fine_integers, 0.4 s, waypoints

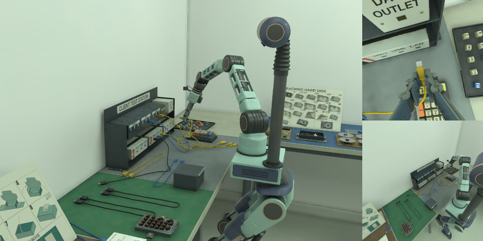R 519 -455 930, 38 1 -93, 2 -100 -1, 13. Base. Camera -172 1665 1536, 31 -91 -27, -95 -33 2
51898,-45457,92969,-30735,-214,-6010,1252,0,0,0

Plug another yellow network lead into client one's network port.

51966,-45464,92563,-30735,-214,-6010,0,78,13,0
